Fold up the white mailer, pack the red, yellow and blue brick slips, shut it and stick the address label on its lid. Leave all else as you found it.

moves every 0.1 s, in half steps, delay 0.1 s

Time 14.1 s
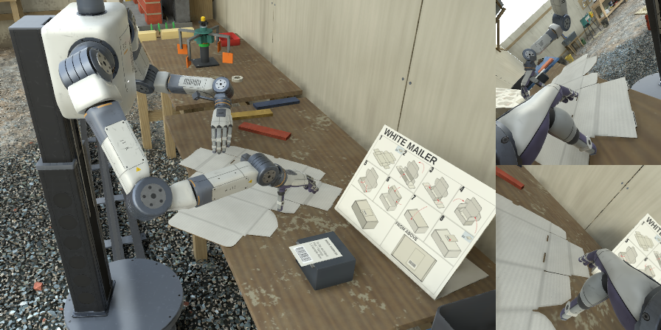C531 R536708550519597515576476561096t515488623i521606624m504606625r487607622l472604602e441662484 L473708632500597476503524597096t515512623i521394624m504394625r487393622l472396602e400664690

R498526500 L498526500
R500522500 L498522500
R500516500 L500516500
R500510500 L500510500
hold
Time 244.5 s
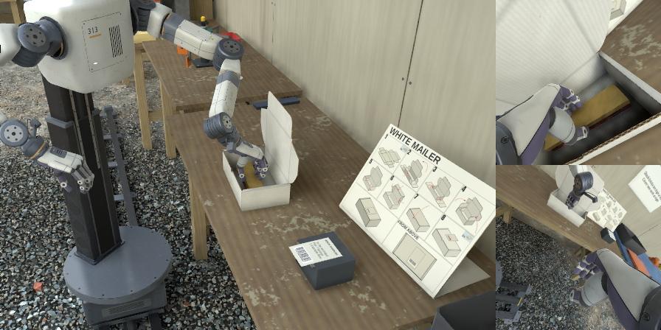C531 R381683528510599501599490511032t515523624i520570626m504570626r488571621l472573609e292583515 L505708581501600500403501475039t514480624i521427625m504424625r488433621l472428610e484629652

Lt500502500i500499500m500499500r500496500l500499500
Lt500504500i500497500m500497500r500494500l500496500
Lt500506499i500494500m500494500r500492500l500493500
Lt501517500i500479501m500482501r500479501l500481498
Lt501519500i500470500m500482501r500479501l500480497
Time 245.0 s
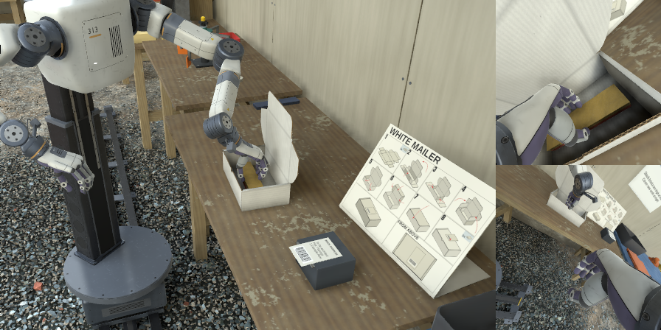C531 R381683528510599501599490511032t515523624i520570626m504570626r488571621l472573609e292583515 L505708581501600499403501475048t514486624i521427624m504420625r488425621l472421610e484629652

Lt501513500i500467499m500488500r500483500
Lt500505500
Li500501500
Li500509502l500499500
hold
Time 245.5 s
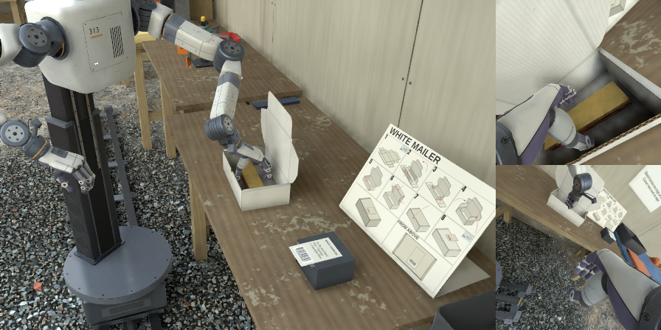C531 R381683528510600501599490511032t515523624i520570626m504570626r488571621l472573609e292582515 L505710581500600500403500475086t515503624i521398624m504404625r488404622l472403606e484630652

L500494500
L502482500
L502466500
L500444500
L498430500
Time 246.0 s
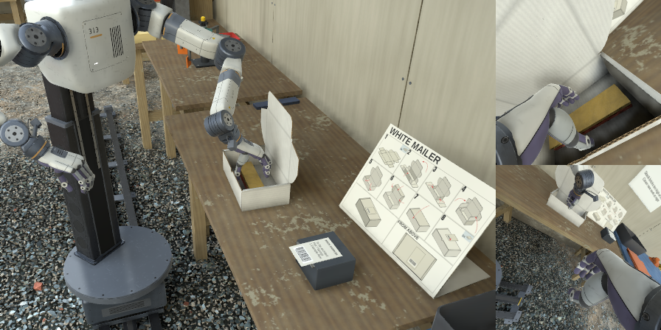C531 R381683528510600501599490511032t515523624i520570626m504570626r488571621l472573609e292582515 L505705581500600500403500475083t515503624i521404625m504404625r488404622l473404607e485628653

L498424502e517458512
L494432513500498500500
L483456554500484500500
L468482599502470500500
L463500628500462500500e508504588
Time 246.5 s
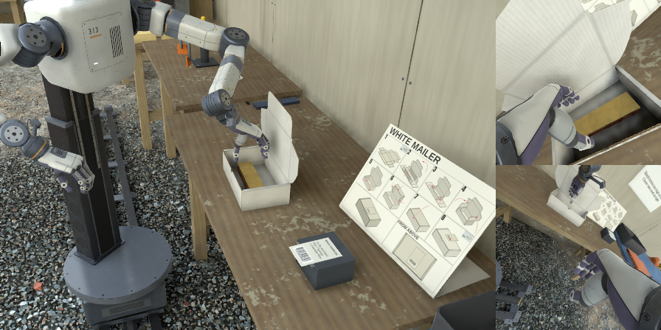C531 R381683528510599501599490510032t515523624i520570626m504570626r488571621l472573609e292582515 L502690588500600500405500469084t515503624i521404625m504404625r488404622l473404607e488621658

L467510639500460500500
L477514642500460500500
L487516643502458502500
L499516643502458502500e485498609
L511516642502460502500e481488609
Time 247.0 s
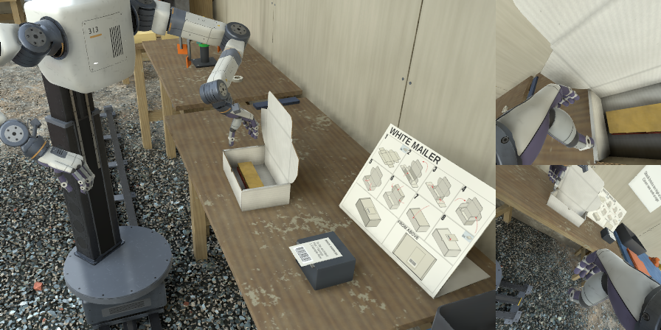C531 R381683528510599501599490511032t515523624i520570626m504570626r488571621l472573609e292582515 L497692618501600499419500442083t515503624i521404625m504404625r488404622l473404607e488623683

L524512640502460500500e475482606
L530512638502460500500e470478603
L538510637500462500500e464474598
L542510638500462500500e463468590
L544508636500462500500
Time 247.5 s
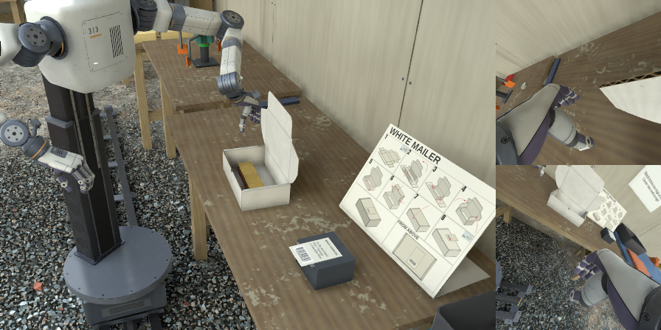C531 R381683528510599501599490510032t515523624i520570626m504570626r488571621l472573609e292582515 L504695656500600500445500416083t515503624i521404625m504404625r488404622l473404607e482618709

L544508634500462500500
L544506636502462500500
L542506636502460500500
L540504636500460500500
L538504635500460500500
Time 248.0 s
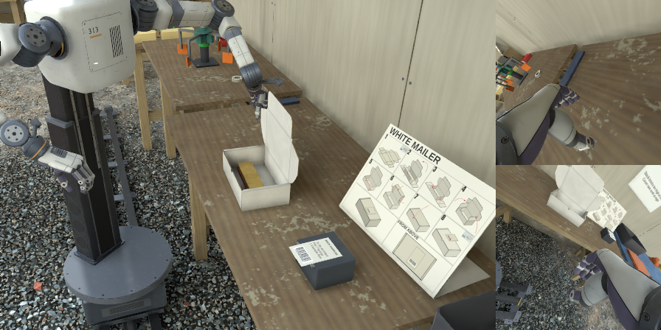C531 R381683528510599501599490511032t515523624i520570626m504570626r488571621l472573609e292582515 L515697690500600500476500403083t515503624i521404625m504404625r488404622l473404607e473611726

L538504639500460498500
L536506639502460498500
L536506637502462500500
L536506637500462500500
L538506639500460500500e507500495
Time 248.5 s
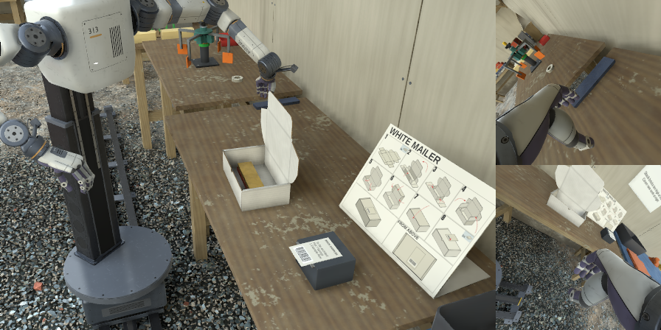C531 R381683528510599501599490511032t515523624i520570626m504570626r488571621l472573609e292582515 L525698724500600500510500400083t515503624i521404625m504404625r488404622l473404607e466608734

L535508633500462500500
L531506610502468498500
L522506583502478498500
L513502544502488498500
L504500517
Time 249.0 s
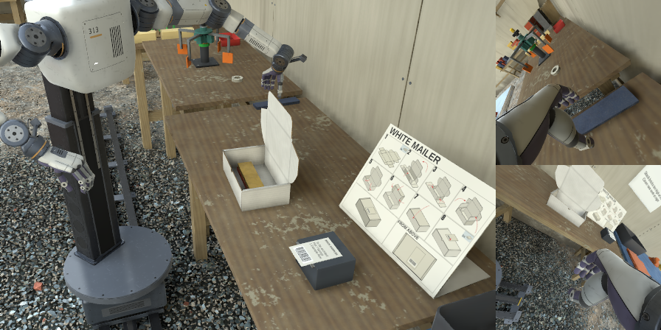C531 R381683528510599501599490511032t515523624i520570626m504570626r488571621l472573609e292582515 L532700751500600500535500406083t515503624i521404625m504404625r488404622l473404607e469610731

hold
hold
L498520498t500494500i500505500m500505500r500505500l500505502
L498542498500498500500
L498552496t500495500i500504500m500505500r500505500l500505502
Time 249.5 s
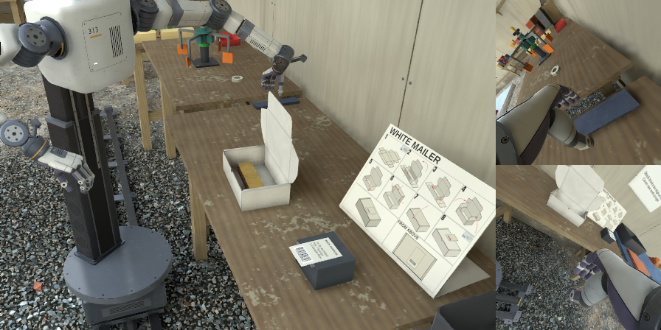C531 R381683528510599501599490511032t515523624i520570626m504570626r488571621l472573609e292582515 L532701751500600500536500407081t515501624i521405625m504405625r488405622l473406607e470611730

L498548496t500495500i500505500m500505500r500505500l500505501
L498544498t500495500m500505500r500505500l500505500
L498540500t500495500i500504500m500505500r500505500
L500526500t500495500i500505500m500505500r500505500l499504500
Lt500495500m500505500r500505500l499505500
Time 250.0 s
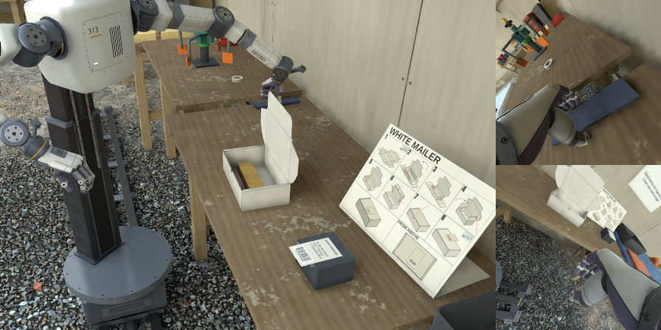C531 R381683528510599501599490511032t515523624i520570626m504570626r488571621l472573609e292582515 L532713751500600500537500407063t515492624i521413625m504415625r488414622l473415609e472618725

Lt500495500i500505500m500505500r500505500l500505500
Lt500496500i500505500m500505500r500505500l500505500
Lt500496500i500505500m500505500r500505500l500505500
Lt500496500i500505500m500500501r500505500l500505500
Lt500496500i500505500m500499500r500505500l500505500
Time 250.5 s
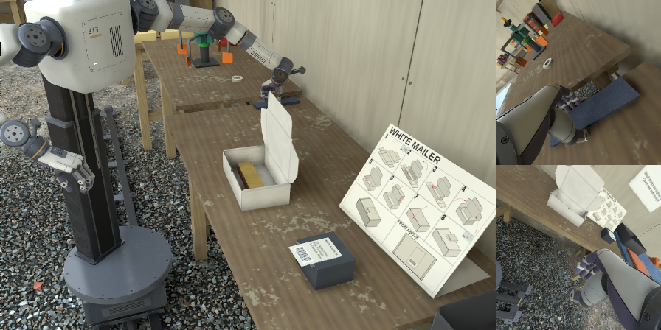C531 R381683528510599501599490511032t515523624i520570626m504570626r488571621l472573609e292582515 L532714751500600500537500407049t515485624i521421625m504422625r488422622l473424609e473619724

Lt500501500i500502500r499500500l500505500
Lt501488498i500506499m500505499r500502499l500499500
Lt502474495i500512498m500508499r500503499l500498500
Lt503465490i500517496m500510497r501505499
Lt502467491i500517496m500509498
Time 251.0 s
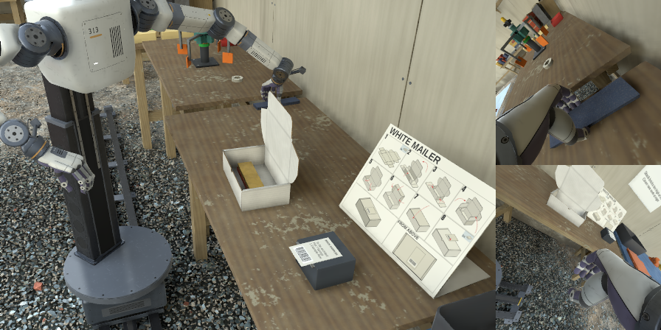C531 R381683528510599501599490511032t515523624i520570626m504570626r488571621l472573609e292582515 L532714751500600500537500407045t515483624i521423625m504423625r487423621l473426609e473619724

Lt502466490i500520496m500511498l500502500
hold
L500496500
L500488500
L500472500
L500456500
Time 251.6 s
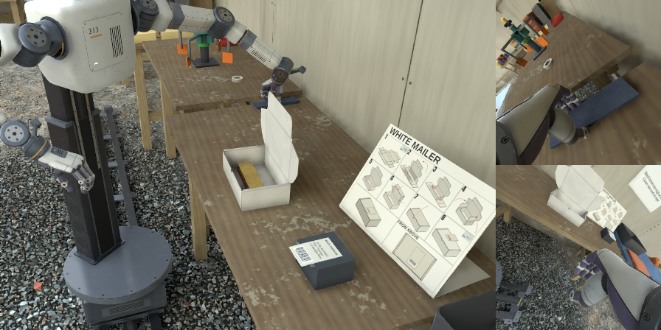C531 R381683528510600501599490511032t515523624i520570626m504570626r488571621l472573609e292582515 L532713751500600500537500407044t516482624i521423626m504423625r488423621l473427609e472619724

L500446500
L500446500
L498464500
hold
hold
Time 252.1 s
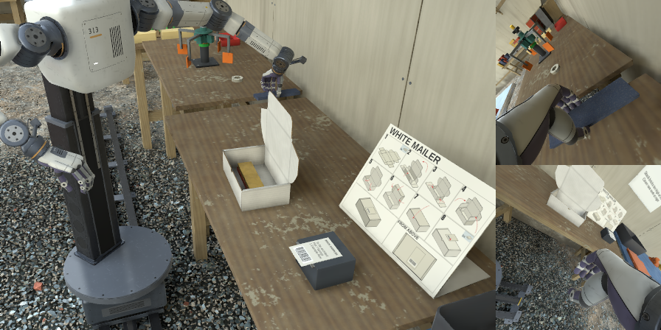C531 R381683528510599501599490511032t515523624i520570626m504570626r488571621l472573609e292582515 L532702751500600500537500407044t516482624i521423626m504423625r488423621l473427609e470612729

hold
L500498500
L496498485500504500500
L486498462500510500500
L474498430500518500500
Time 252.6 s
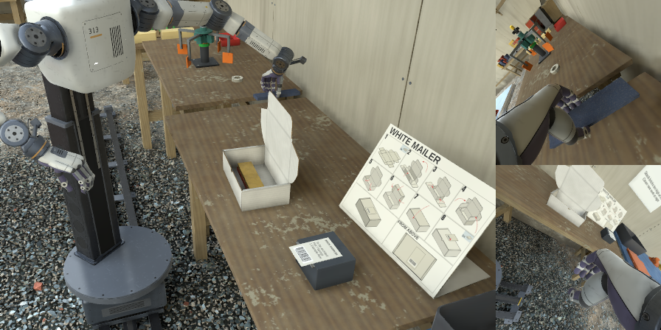C531 R381683528510600501599490511032t515523624i520570626m504570626r488571621l472573609e292582515 L532703749500600500535500406044t516482624i521423626m504423625r488423621l473427609e470612730

L463496403500526500500
L457496386500532500500t500466490m501511497
L454494380500534500500
L452494381500534500500e500492502
L450492381500534500500e504496496
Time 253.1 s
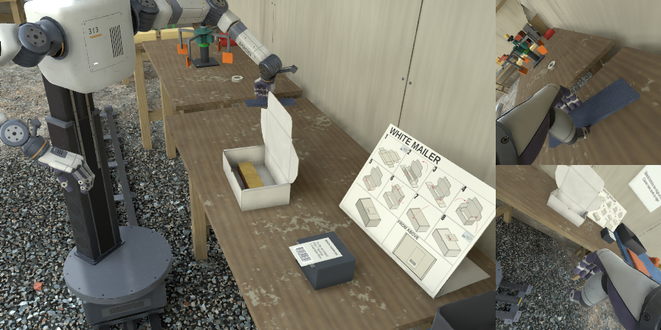C531 R381683528510600501599490511032t515523624i520570626m504570626r488571621l472573609e292582515 L522702724500600500512500401044t515483624i521424626m505423625r488423621l473427609e466608734

L448490381498536502500e509500491
L445488383498536502500e512508487
L445484385498536500500e516508482
L445482385500536500500
L445480385500536500500
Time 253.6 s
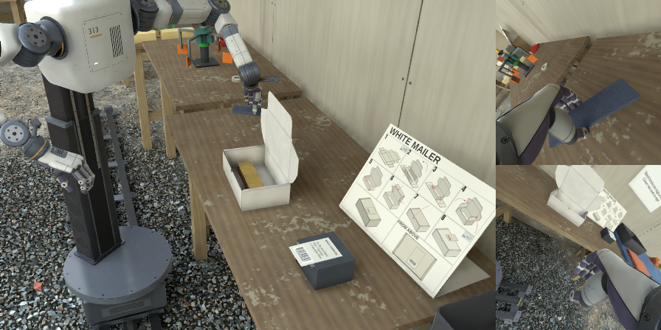C531 R381683528510600501599490511032t515523624i520570626m504570626r488571621l472573609e292583515 L508699696501600500482500402044t515483624i521424626m505423625r488423621l473427609e468609732

L445482385500536502500
L447482385500536502500
L449480385500536500500
L453480384498534500500e540528432
L458480380498534500500e542530420
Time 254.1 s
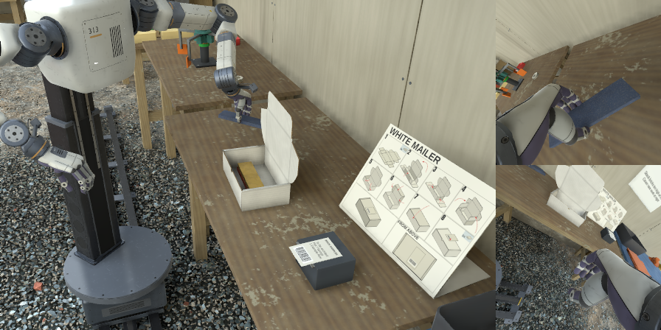C531 R381683528510600501599490511032t515523624i520570626m504570626r488571621l472573609e292582515 L495695668500600501453501412044t515483624i521424626m505423625r488423621l473427609e475615722

L466482377500536500500e543528410
L475484374500536500500e540526402
L485486375500536500500e534522397
L495486375500536500500e530514399
L505488374500534500500e524510398
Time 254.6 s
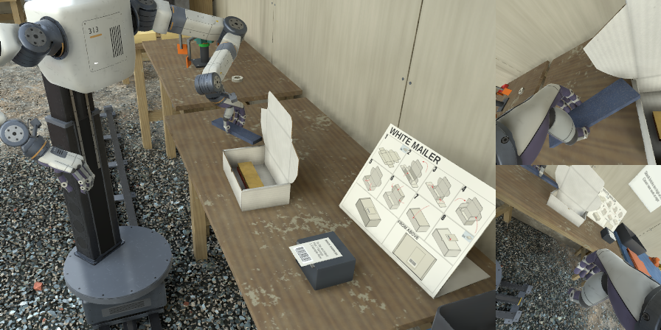C531 R381683528510600501599490511032t515523624i520570626m504570626r488571621l472573609e292582515 L488691637501600500428501430044t515483624i521424626m505423625r488423621l473427609e485622699

L517490373498534500500t502466490e520500402
L527492376498534502500
L536492379500534500500
L544492380500534500500
L552494383498534500500e501486422
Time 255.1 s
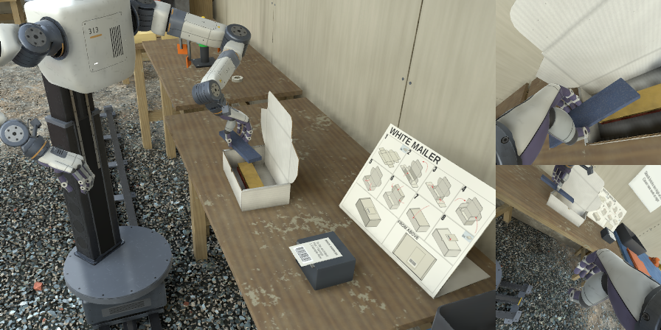C531 R381683528510600501599490511032t515523624i520570626m504570626r488571621l472573609e292582515 L494689607500600501411500454044t515483624i521424626m505423625r488423621l473427609e489622675

L551496395498530500500e500482432
L544496417498524498500
L529496445498516498500
L515496476498508500500
hold
